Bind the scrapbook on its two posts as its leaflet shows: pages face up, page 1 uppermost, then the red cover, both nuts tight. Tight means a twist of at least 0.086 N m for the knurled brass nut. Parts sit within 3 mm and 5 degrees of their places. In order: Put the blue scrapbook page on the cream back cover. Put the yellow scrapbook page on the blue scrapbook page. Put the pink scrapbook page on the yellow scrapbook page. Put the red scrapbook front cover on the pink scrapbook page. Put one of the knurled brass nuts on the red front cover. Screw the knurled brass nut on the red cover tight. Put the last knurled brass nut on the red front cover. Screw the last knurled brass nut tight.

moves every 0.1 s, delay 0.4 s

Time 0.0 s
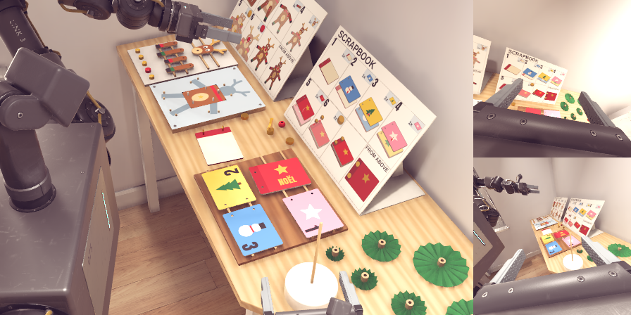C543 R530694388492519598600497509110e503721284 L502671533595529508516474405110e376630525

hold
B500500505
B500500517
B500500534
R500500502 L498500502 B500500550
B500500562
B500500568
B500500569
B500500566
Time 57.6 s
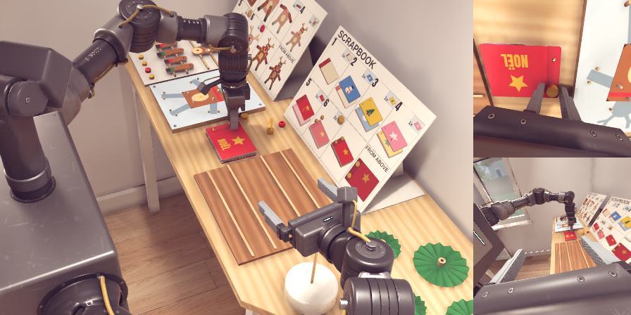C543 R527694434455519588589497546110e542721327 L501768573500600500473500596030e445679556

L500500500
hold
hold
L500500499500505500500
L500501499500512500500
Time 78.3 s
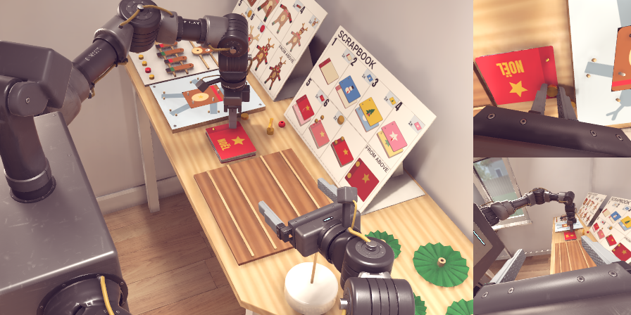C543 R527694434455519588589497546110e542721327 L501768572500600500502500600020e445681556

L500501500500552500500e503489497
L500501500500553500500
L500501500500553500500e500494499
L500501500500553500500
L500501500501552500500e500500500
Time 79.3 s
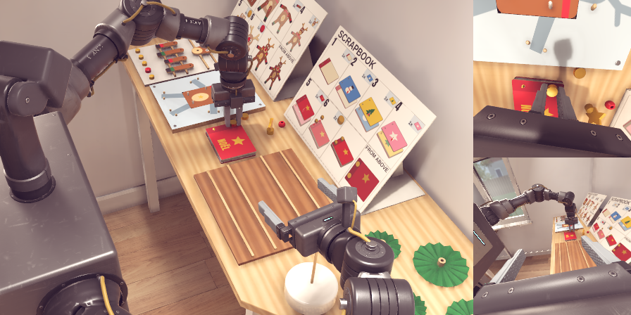C543 R527694434455519588589497546110e542721327 L501768572500600500600500504020e446676555

L500501500500553500500
L500501500500553500500e499503501
L500500500500552500500
L500500500500553500500e498500501
L500500500500553500500e498500501
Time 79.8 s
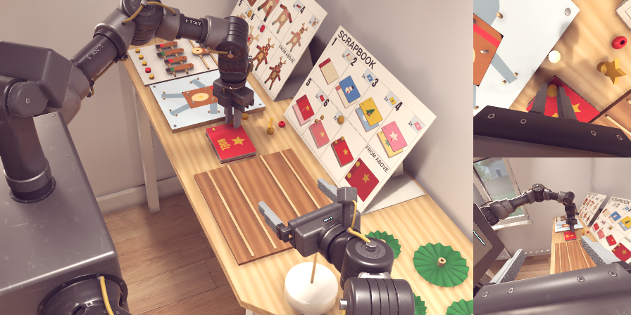C543 R527694434455519588589497546110e542721327 L501768572500600500559500419020e446676555

L499500500500553500500
L500500500500553500500e501503500
L500500500500553500500
L500500501500552500500
L499500501500549500500
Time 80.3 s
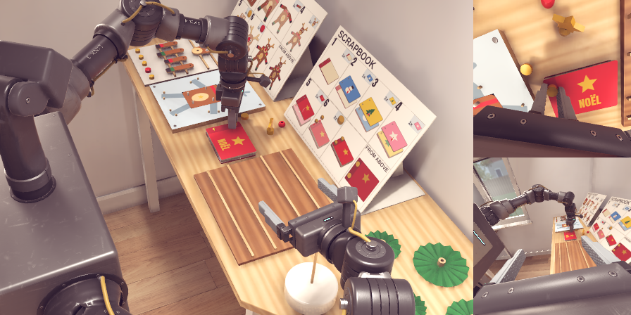C543 R527694434455519588589497546110e542721327 L501768572500600500467500406020e446675555

L500500500500531500500
L500500500
hold
hold
L500500500500500500510
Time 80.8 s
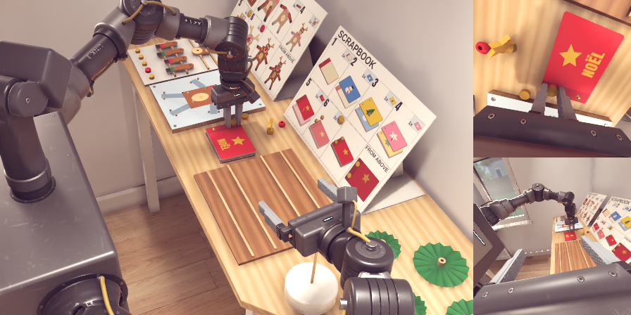C543 R527694434455519588589497546110e542721327 L501768572500600500405500469020e446674554

hold
hold
hold
L500500500500488500500
L500500500500467500500
L499500500500453500500
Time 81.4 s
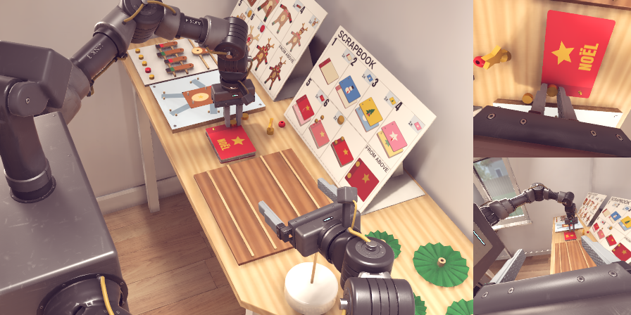C543 R527694434455519588589497546110e542721327 L501768572500600500403500474030e446674554

L500500500500448500500
L500500500500447500500
L500500500500447500500
L500500500500447500500
L499500500500447500500e499504501
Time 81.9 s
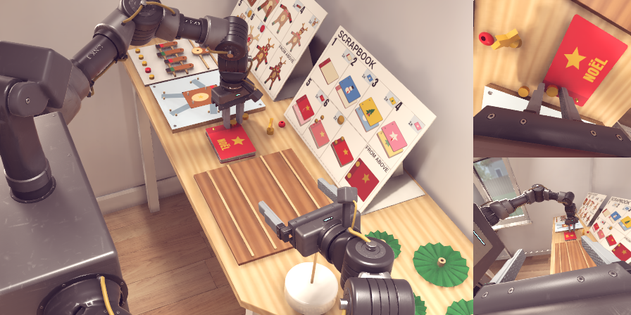C543 R527694434455519588589497546110e542721327 L501768572500600500435500424030e446677555

L499500500500447500500
L500499500500448500500e500499500
L500500500500448500500e501497499
L501500500500447500500
L500500499500447500500e500501500
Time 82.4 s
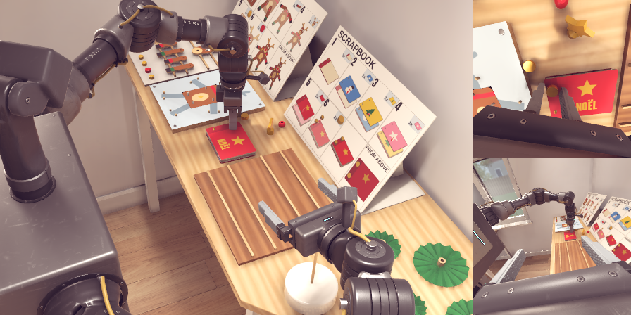C543 R527694434455519588589497546110e542721327 L501768573500600500518500402030e445681556

L500500500500447500500e500499500
L500499500500448500500e500499500
L500500499500447500500e500499500
L500500500500447500500
L500500500500447500500e500499500
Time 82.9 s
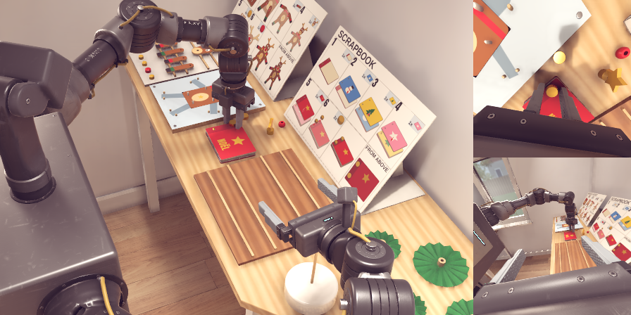C543 R527694434455519588589497546110e542721327 L501768573500600500592500460030e445680556

L499500500499447500500
L500499500500447500500e501497499
L500500500500447500500
L501499499500447500500e500500500
L499500500499454500500e500499500
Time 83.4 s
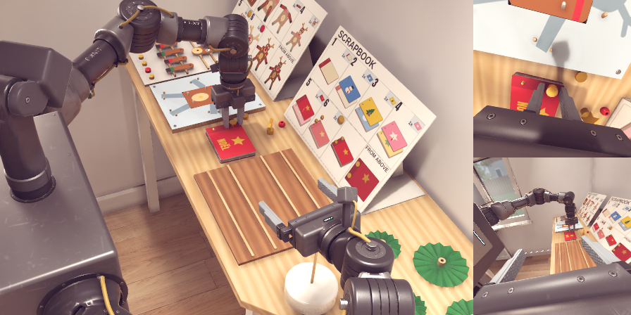C543 R527694434455519588589497546110e542721327 L501768572500600500579500561030e445681556

L500498500500468500500
L500497500500481500500
L500498500500492500500
hold
hold
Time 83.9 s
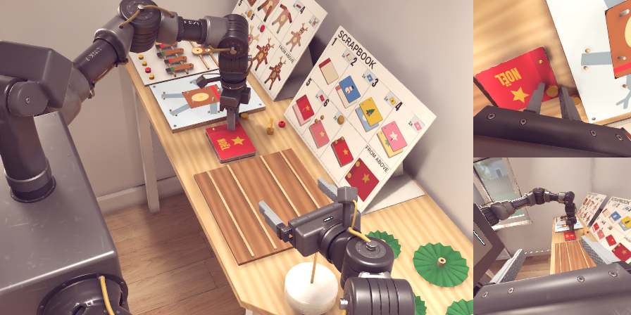C543 R527694434455519588589497546110e542721327 L501768572500600500506500600030e445680556

L500500500500500500485
hold
hold
hold
hold
L500500500500501500493
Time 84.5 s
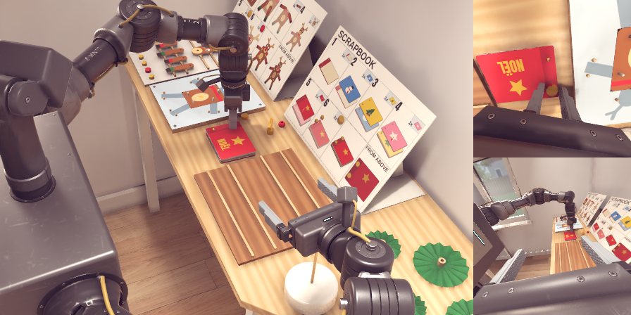C543 R527694434455519588589497546110e542721327 L501767573500600500499500600027e445681556

L500501500500505500500
L500503500500512500504
L500504500500525500500
L500504500500541500500
L500504500500552500500
L500504500500556500500e501490498
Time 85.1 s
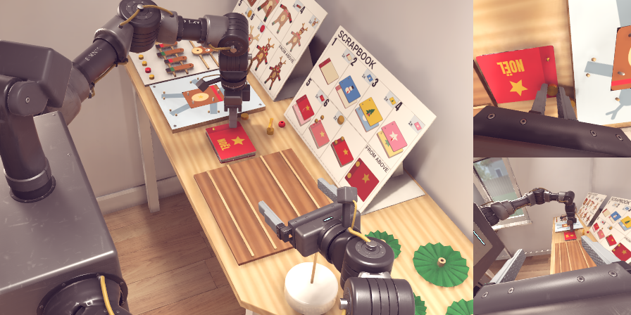C543 R527694434455519588589497546110e542721327 L501767573500600500504500600019e445680556

L500504500500556500500
L499504500500555500500
L500504500500555500500e500500500
L500504500501556500500e499503501
L500504500500556500500e499504501
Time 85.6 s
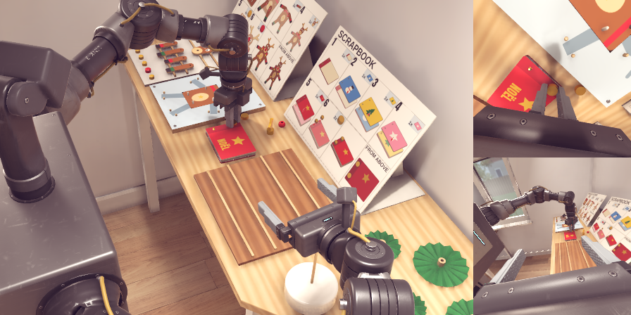C543 R527694434455519588589497546110e542721327 L501768572500600500576500565020e446676555

L500504500500556500500e501503500
L500504500500556500500e501502500
L500504500500556500500e501502500
L500504500500556500500e501502500
L500504500500555500500e501503500
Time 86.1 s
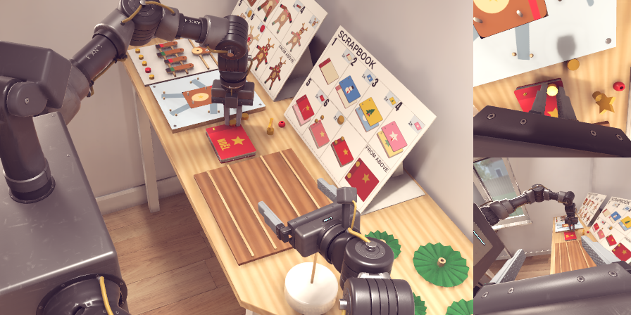C543 R527694434455519588589497546110e542721327 L501768572500600500595500470020e446676555

L500504500500556500500e500501500
L500504500500556500500e499503501
L500504500500556500500e499503501
L500504500500556500500e501502500
L500504500500548500500e501502500
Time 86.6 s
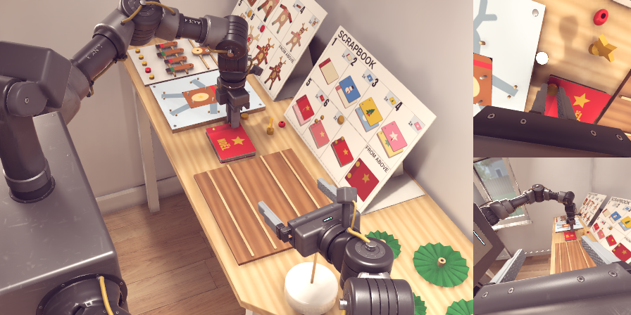C543 R527694434455519588589497546110e542721327 L501768572500600500525500403020e446676555

L500504499500535500500e500505501
L500504499500524500500
L500504500500521500500
L500504500499516500500
L500504500500508501500
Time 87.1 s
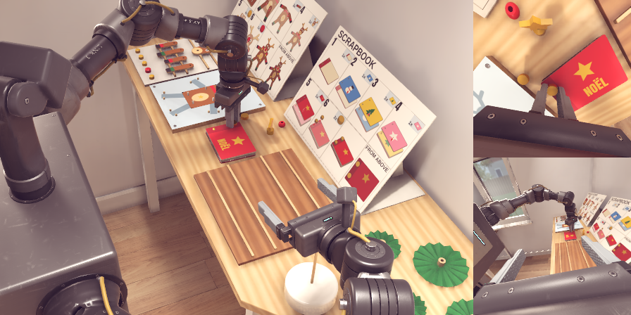C543 R527693434455519588589497546110e542721327 L501768573501600501437501423020e446676555

hold
L500504500500501500500
hold
L500504500499504500500
L499504500500511500500
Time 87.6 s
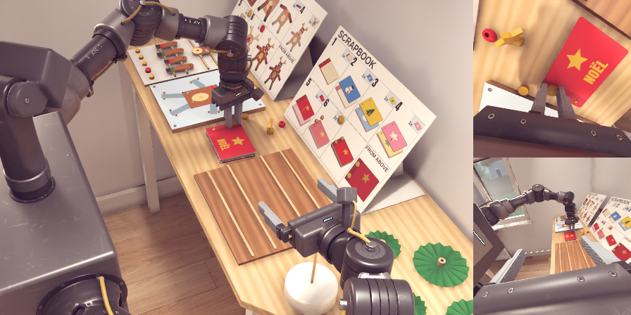C543 R527694434455519588589497546110e542721327 L501768572500600501419501442020e446676555

L499504500500513500500
hold
hold
hold
L500503500500508500500
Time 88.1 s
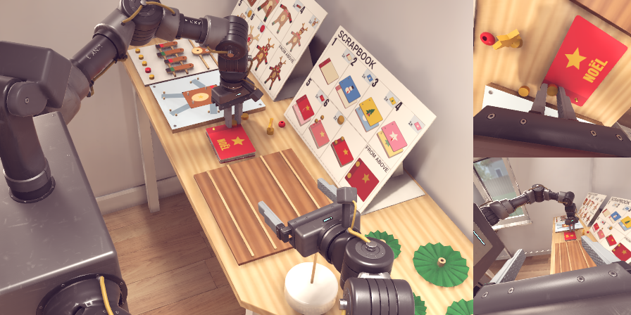C543 R527694434455519588589497546110e542721327 L501768572501600501414501450020e446675555

L500503500500514500500
L500503500500511500500
hold
hold
L499501500500501501514
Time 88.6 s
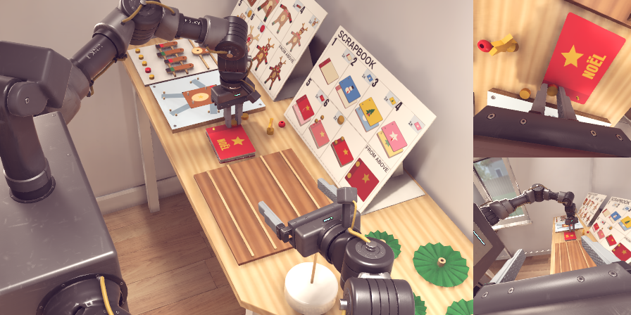C543 R527694434455519588589497546110e542721327 L501768572501600500409501459020e446675555

L499500500
hold
hold
hold
hold
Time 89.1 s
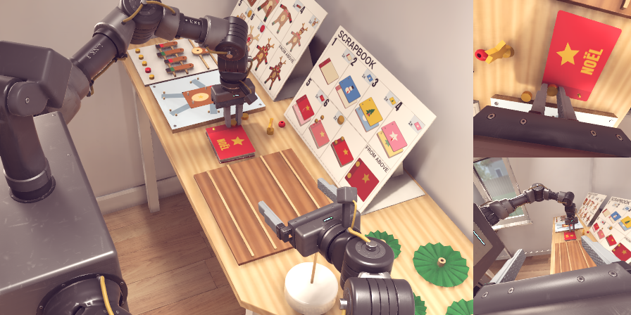C543 R527694434455519588589497546110e542721327 L501768572500600500406500465022e446674554

hold
L500497500
L500494500500499500500
L501490501501495500500
L501489502502489500500
L502490502503481500500
L503492503504473500500
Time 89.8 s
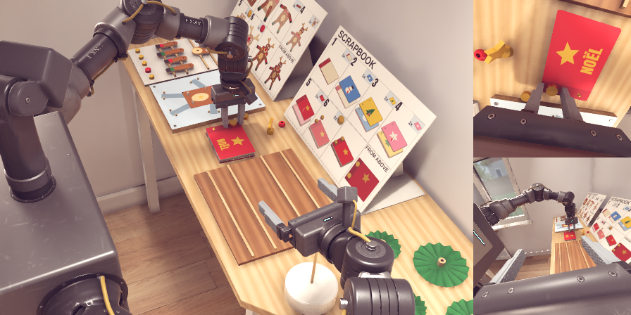C543 R527694434455519588589497546110e542721327 L501767572500600500406500465034e446674554

L504495505506465500500
L505498505507459500500
L505499505508458499500
L505500506509457498500
L504500506509458496500e511503494
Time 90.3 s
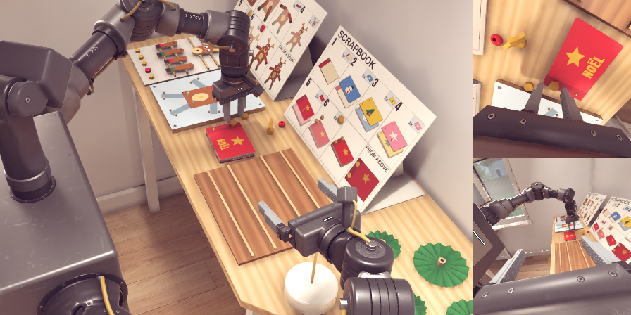C543 R527694434455519588589497546110e542721327 L502762574499600506423503436034e447673554

L504500505510457495500e512499492
L505499505510458494500e512500492
L505499506510458493500e513500491
L504499506511458492500e514502491
L504499506512458492500e514504490
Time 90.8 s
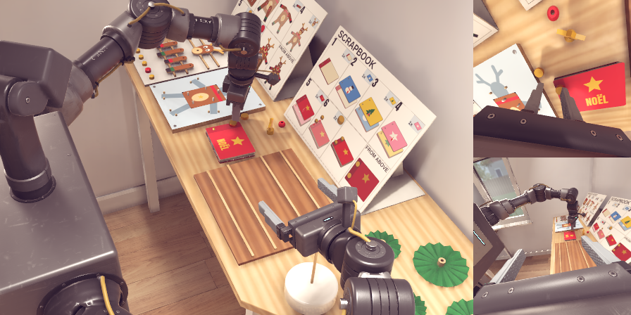C543 R527694434455519588589497546110e542721327 L504762577494598518491517402034e454675550

L504499505512459491500e513503490
L505499505512460489500e512504491
L504500505512460488500e511504491
L503500504513460487500e511504491
L503500505514460486500e511505491
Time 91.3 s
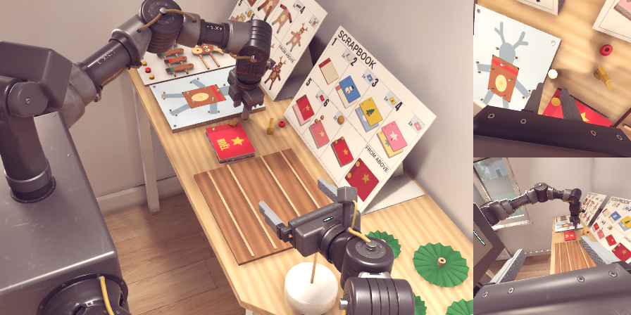C543 R527694434455519588589497546110e542721327 L507762580488595530564531430034e461676545

L503500504514462486500e511505490
L502501503512467487500e512505490
L502501502510472489500
L501500502508480492500
L501500501505487494500
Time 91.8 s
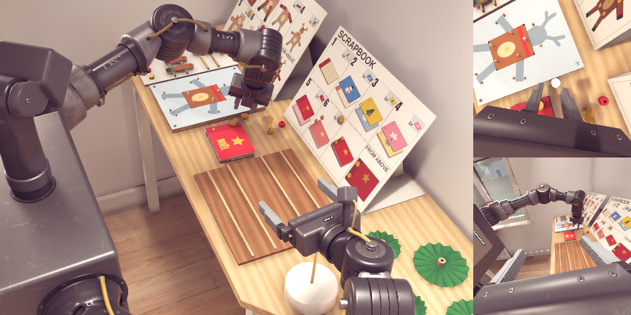C543 R527694434455519588589497546110e542721327 L509762582483589542598519499034e467679540

L500500501503494497500
hold
hold
hold
L500504501
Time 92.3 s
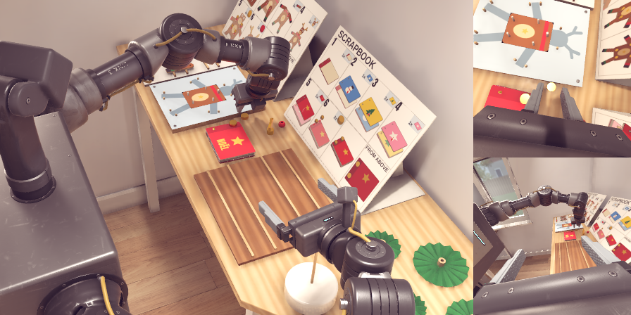C543 R527694434455519588589497546110e542721327 L510762583480586547592500539034e470681538

L499508502
L498513504
L498515505
L499514504
L499511502
L499507501
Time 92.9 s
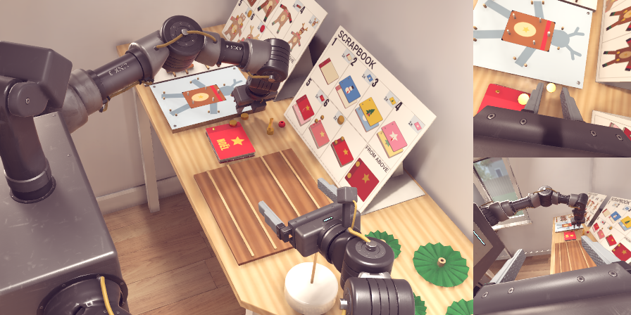C543 R527694434455519588589497546110e542721327 L509764584480585548592500539034e470683538

L499504501
L500502501499500500500
hold
L500501500500500500484
hold
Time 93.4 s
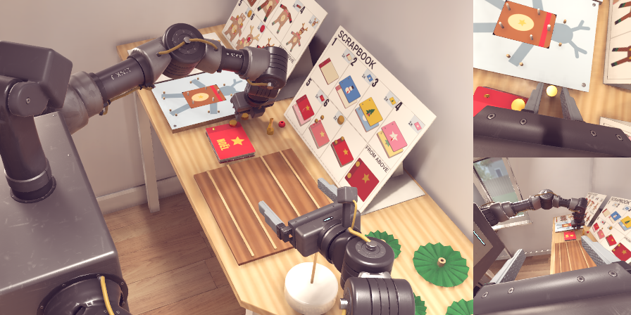C543 R527694434455519588589497546110e542721327 L509770586480586548592500539034e470687538

L499500500
hold
hold
L500500501500500500497
hold
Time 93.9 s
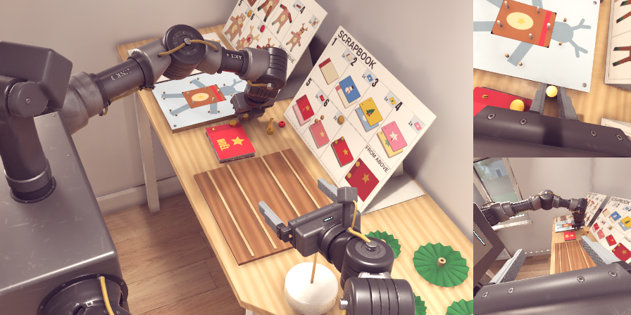C543 R527694434455519588589497546110e542721327 L509771586480586547592500539020e470687538

hold
L500496499
L500491498
L501484496
L500479493
L494480487500498500500
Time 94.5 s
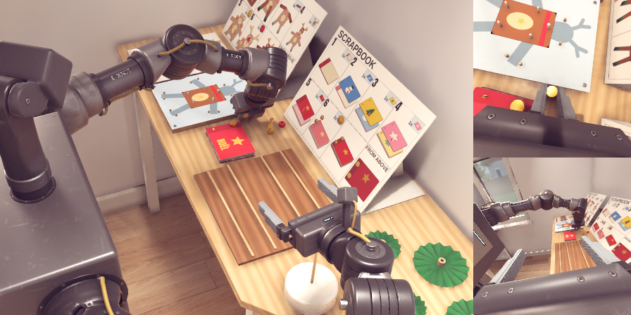C543 R527694434455519588589497546110e542721327 L509771586480586547592500539020e470687538

L486484481500497500500e488479509
L476491473500496500500e484475511
L467497468500494500500e482475511
L466503468499493500500e486482508
L470506472499494501500e492488504
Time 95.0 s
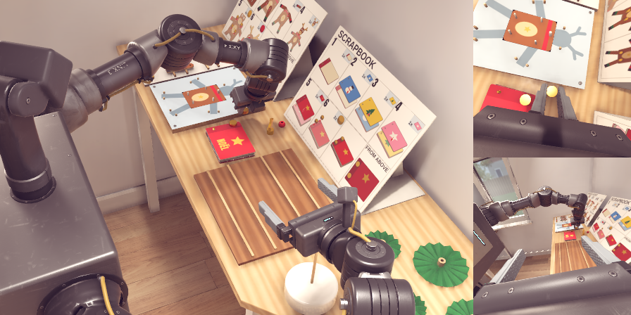C543 R527694434455519588589497546110e542721327 L507762581479586547591500541020e467679540

L479507480499495501500e497491500
L488505488e500495499
L494503494e501498499
L498501498500499500500
hold
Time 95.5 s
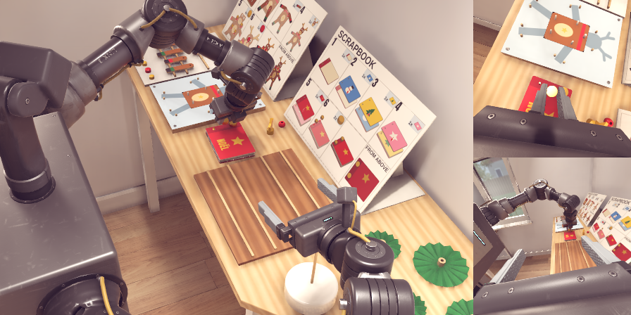C543 R527693434455519587589497546110e542721327 L492762566475586545587500549020e461669544

L500500500
hold
L498501503
L496502506e499497500
L494503509e497495501
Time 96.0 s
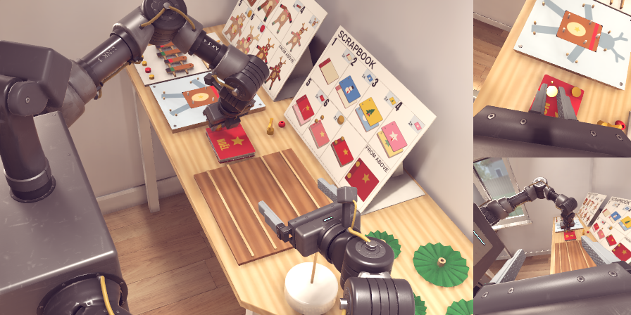C543 R527694434455519588589497546110e542721327 L490763564474586544586500551020e461669544

L493502510e496496502
L495503508
L498504504
L499504501
L500504500
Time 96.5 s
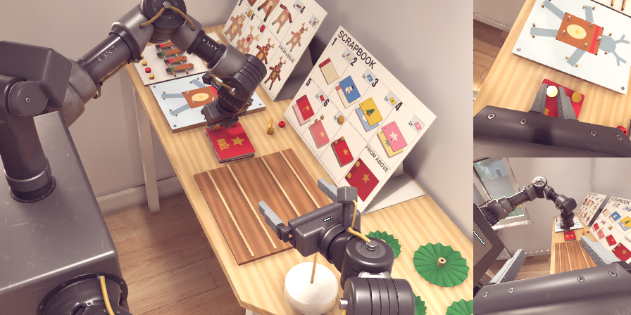C543 R527694434455519588589497546110e542721327 L487764568474586544586500551020e459668544

L500503499
L500502500
L500501500
hold
hold
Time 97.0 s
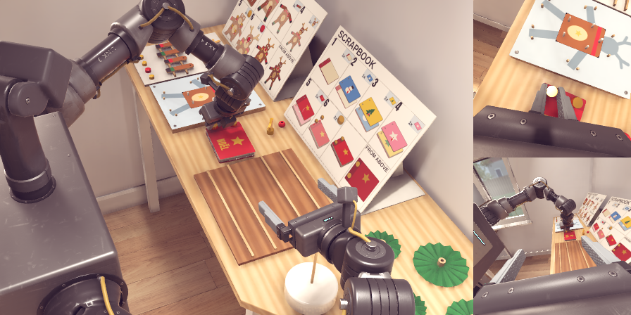C543 R527694434455519588589497546110e542721327 L487766569474586544586500551020e459669545

L500501500500500500514
hold
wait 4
L500500500499500499500
L500500500497499498500
L500500500494498496500
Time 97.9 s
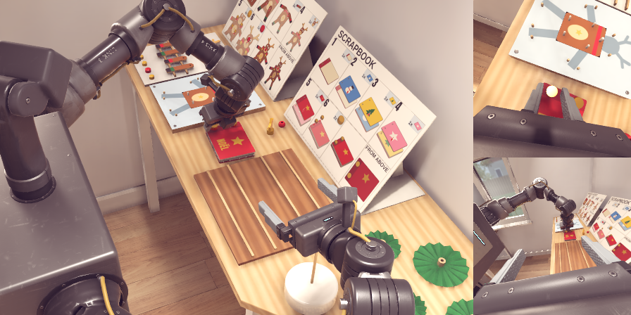C543 R527694434455519588589497546110e542721327 L487767569474586544586500551034e459669545

L500501500491496494500
L499501499489496492500
L500501499487495491500
L500501499486495490500
L500501499486495490500
L500500499487495491500
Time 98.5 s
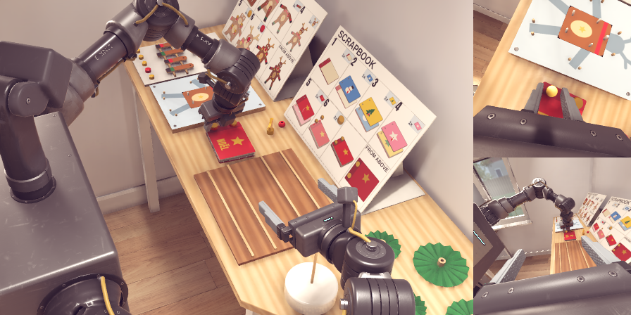C543 R527694434455519588589497546110e542721327 L487767568479591534584499554034e452668550

L501500500488495491500e473511514
L501500500490496492500
L500500500492497495500
L500500500495498497500
hold
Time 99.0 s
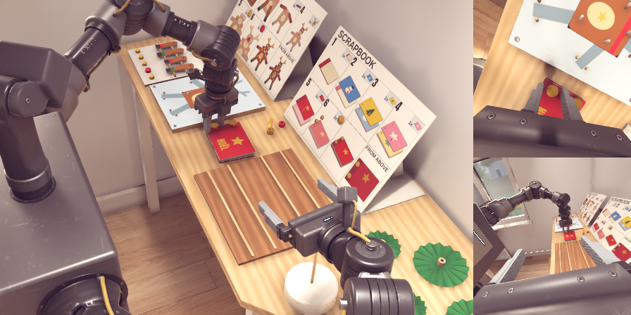C543 R527694434455519588589497546110e542721327 L487767568493599510579499562034e437671558

L500500499
hold
hold
hold
L500500500500500500484
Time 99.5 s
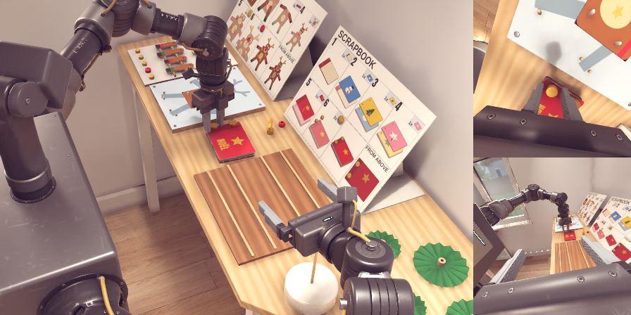C543 R527694434455519588589497546110e542721327 L488767568500600499576500565034e432673560

hold
hold
hold
L500500499500502500500
L500500499500508500500
L500501500500518500500e500505501
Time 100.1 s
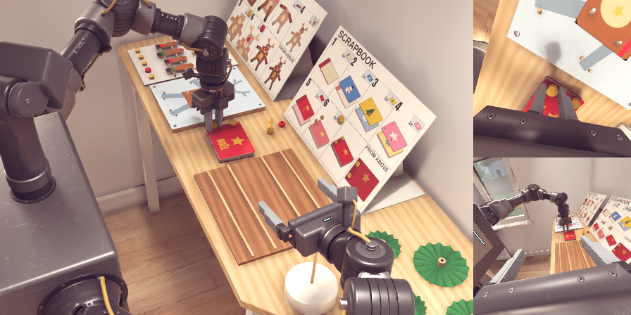C543 R527694434455519588589497546110e542721327 L488767568500600500576500565020e432673560

L500501500500533500500
L500501500500545500500
L500501500500551500500e500500500
L500501500500552500500
L500501500500552500500e498503501
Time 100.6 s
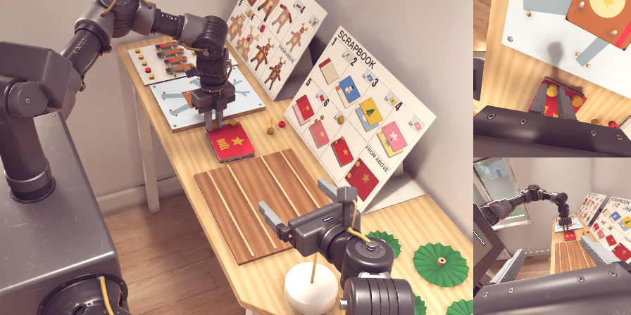C543 R527694434455519588589497546110e542721327 L488767568500600500591500542020e432674561

L500501500500553500500
L500501500500553500500
L500501500500552499500e498501501
L500501500500553499500
L500501500500553500500e498501501
